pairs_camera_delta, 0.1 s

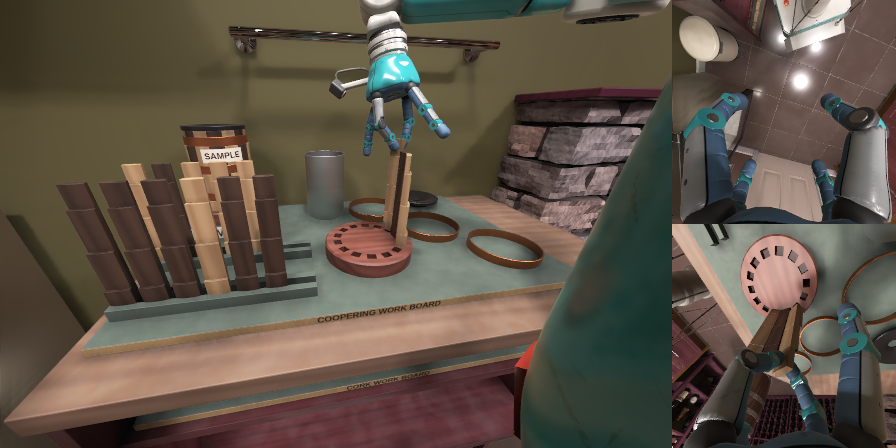R 106 -137 391, 18 95 25, 80 -29 53, 2, tips 0 -8 122, 76 0 122, 0 7 122, -82 0 119. L -420 57 -180, 0 90 45, 96 12 -25, 102, tips 0 58 123, 58 0 123, 0 -58 123, -58 0 123. Base. Head -46 26. Camera 255, 0 -90 -43

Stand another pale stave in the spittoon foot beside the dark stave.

R: position x=+0 y=+5 z=+2 rotation rx=+0.0 ry=+0.0 rz=+0.0 grip=-2 thumb thumb_x=+0 thumb_y=+19 thumb_z=-15 index index_x=+1 index_y=+0 index_z=+0 middle middle_x=+0 middle_y=-29 middle_z=-24 ring ring_x=-2 ring_y=+0 ring_z=-2 | L: position x=+0 y=+0 z=+0 grip=+1 thumb thumb_x=+0 thumb_y=+0 thumb_z=+0 index index_x=+0 index_y=+0 index_z=+1 middle middle_x=+0 middle_y=+0 middle_z=+1 ring ring_x=+0 ring_y=+0 ring_z=+1 | base forward=+0 left=+0 turn_left=+0.0
